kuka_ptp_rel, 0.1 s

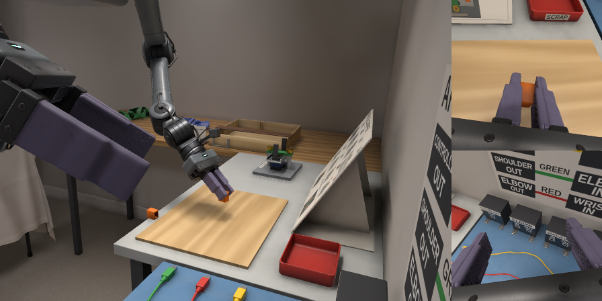R joints -21 117 -54 127 45 -5 -106, 374 -435 1178, 79 27 -55, 38 -92 9, 94. L joints -11 44 -62 101 30 -17 -150, 314 158 897, 72 -32 -62, -40 -92 0, 17. Torso joints 735. Base. Camera 506 -677 1263, -22 94 -28, 97 23 3

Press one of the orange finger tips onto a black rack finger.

L: PTP_REL {A1 -0.19, A2 3.04, A3 1.18, A4 0.94, A5 -0.88, A6 0.43, A7 2.66}
L: GRIP(0.9)
